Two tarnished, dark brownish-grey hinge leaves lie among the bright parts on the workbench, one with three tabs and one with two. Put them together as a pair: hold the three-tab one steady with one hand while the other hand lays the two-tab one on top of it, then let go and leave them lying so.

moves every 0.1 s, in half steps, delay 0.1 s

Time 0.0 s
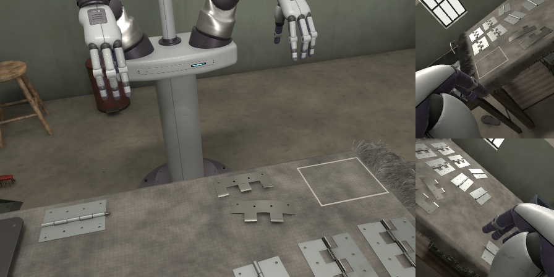C535 R449579422500600500528500404105t516488636i528615637m506616638r482616634 L550588477500600500472500596105t517512636i528385637m505384638r482384634

hold
Lt508496501i500496499m500499500
Lt540471501i501489495m500488499r500496499
Lt563438485i503473485m500473494r498484494
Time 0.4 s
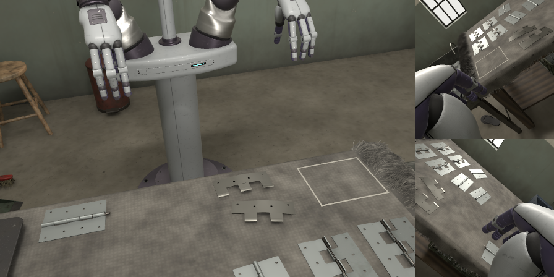C535 R449579422500600500528500404105t516488636i528615637m506616638r482616634 L550588477500600500472500596105t528506638i529381636m505382638r482383634

Lt557410463i504465475m500457482r497470485
Lt514403448i504468474m500460477r497469483
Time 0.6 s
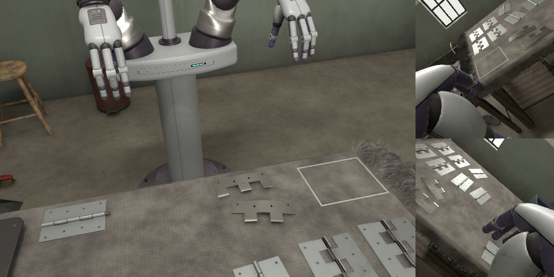C535 R449579422500600500528500404105t516488636i528615637m506616638r482616634 L550588477500600500472500596082t579458625i531360624m506358632r481369628

Lt483427456m500476484r497472479
Lt478464478i500497496m500490491r499489491
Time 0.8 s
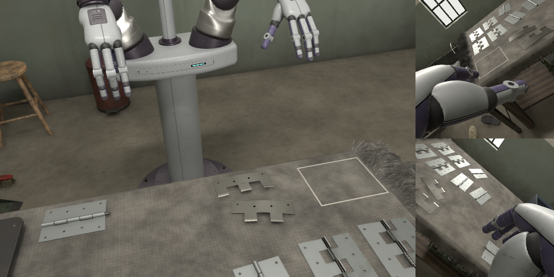C535 R449579422500600500528500404105t516488636i528615637m506616638r482616634 L550588477500600500472500596043t578400589i533344609m506336617r479349616

Lt487489495i500502502m500499499r499495494
Lt494504508i499510510m500529519r501509508
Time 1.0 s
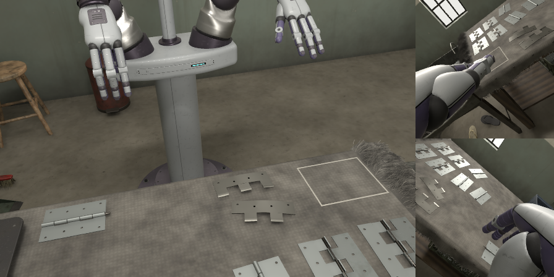C535 R449579422500600500528500404105t516488636i528615637m506616638r482616634 L550588477500600500472500596032t566389583i533345610m505334615r478345611

Lt491513515i498518516m500590523r506555525
Lt482520518i497523518m500626485r510609505
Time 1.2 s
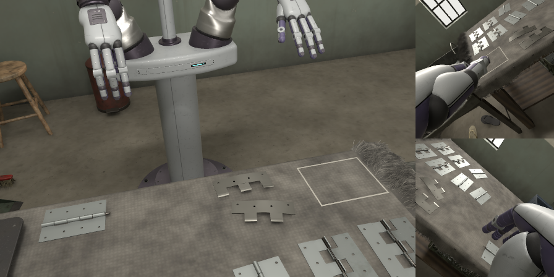C535 R449579422500600500528500404105t516488636i528615637m506616638r482616634 L550588477500600500472500596025t563390588i532349614m506348627r479349615

Lt476518513m500607450r510614467
Lt479512507i499512507r506578447
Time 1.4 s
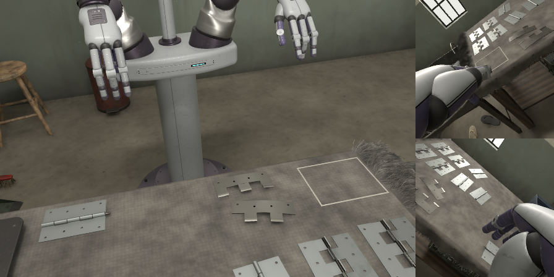C535 R449579422500600500528500404105t516488636i528615637m506616638r482616634 L550588477500600500472500596000t552403600i531364627m506441630r486423634

Lt489506502i499509505
Lt497503499m500503489r500507483
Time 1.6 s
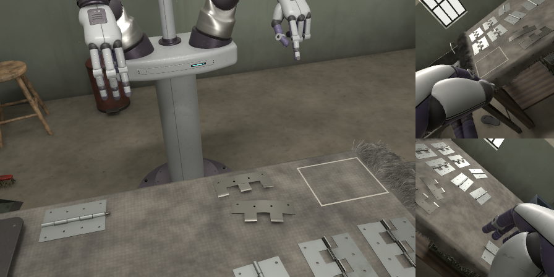C535 R449579422500600500528500404105t516488636i528615637m506616638r482616634 L550588477500600500472500596000t537410604i530371630m506471590r489472592

Lt500503500r500502490
L496504488t500503501
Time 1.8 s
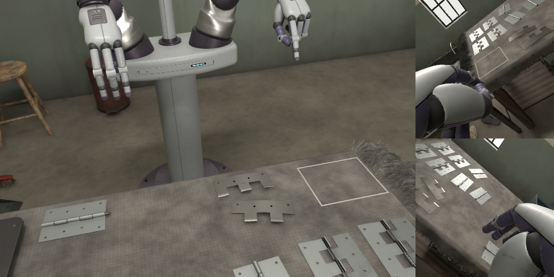C535 R449579422500600500528500404105t516488636i528615637m505616638r482616634 L550588477500600500472500596000t536411603i529375633m505472585r489475583

L491512467498500499500t500502501
L484522440498502499500
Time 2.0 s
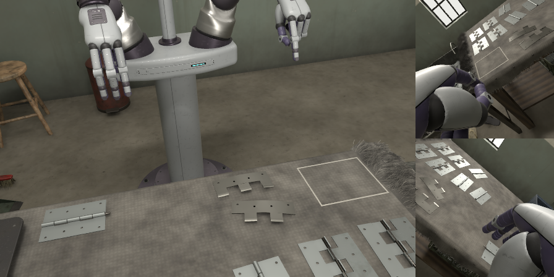C535 R449579422500600500528500404105t516488636i528615637m506616638r482616634 L550589474500600499472501596000t536414604i529376633m505472583r489475578

L475528418496502499500
L471532408
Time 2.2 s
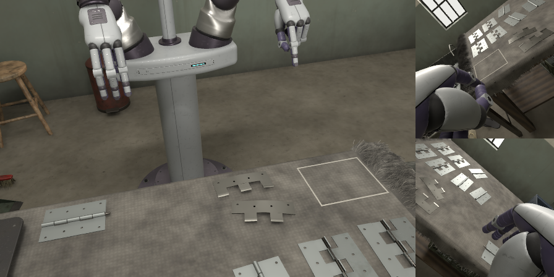C535 R449579422500600500528500404105t516488636i528615637m505616638r482616634 L548591468500600499473501596000t536414604i529376633m505472583r489475577

L471534401496502500500t499500500
L473534402494502500500
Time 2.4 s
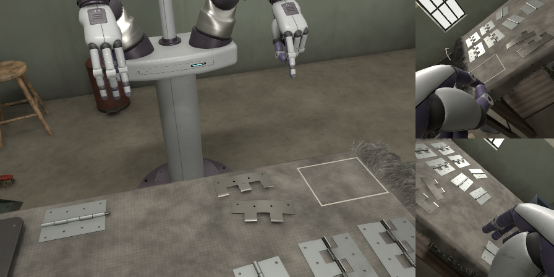C535 R449579422500600500528500404105t516488636i528615637m506616638r482616634 L544595457501600498473502596000t537414604i529376633m506472583r489475577

L474534405494502498500
L471536401494502498500
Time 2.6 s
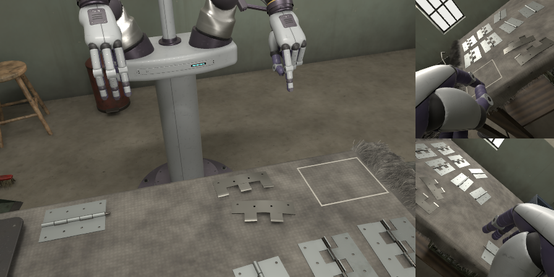C535 R449579422500600500528500404105t516488636i528615637m505616638r482616634 L541599447501600496474504597000t536414604i529376633m505472583r489475577

L472534404494502500500
L473536402494502500500
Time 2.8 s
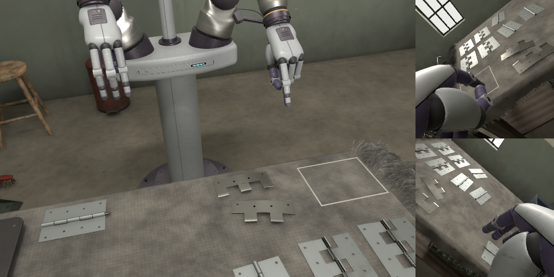C535 R449579422500600500528500404105t516488636i528615637m506616638r482616634 L537604434501600494475506597000t536414604i529376633m506472583r489475577

L472536404494502498500
L473538402494502498500
